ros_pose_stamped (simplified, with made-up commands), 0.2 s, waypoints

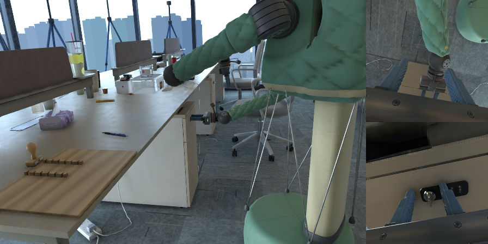R 744 -84 616, 87 49 0, 49 -87 2, 44. L 571 -253 822, -12 -7 -99, -49 87 0, 67. Base. Camera -412 1295 1140, 64 -71 -29, -75 -66 -5
right_pose: {position: {x: 0.7439, y: -0.0837, z: 0.6164}, orientation: {x: -0.681, y: -0.186, z: -0.688, w: 0.172}}
right_gripper: {position: 0.0443}
left_pose: {position: {x: 0.5713, y: -0.2529, z: 0.8219}, orientation: {x: 0.250, y: -0.966, z: 0.018, w: 0.067}}
left_gripper: {position: 0.0666}
base: {forward: 0.0000, left: 0.0000, turn_left: 0.000}

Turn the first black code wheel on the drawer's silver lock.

right_pose: {position: {x: 0.7481, y: -0.0820, z: 0.6090}, orientation: {x: -0.681, y: -0.185, z: -0.687, w: 0.172}}
left_pose: {position: {x: 0.5712, y: -0.2532, z: 0.8224}, orientation: {x: 0.250, y: -0.966, z: 0.018, w: 0.067}}
base: {forward: -0.0001, left: -0.0001, turn_left: 0.000}
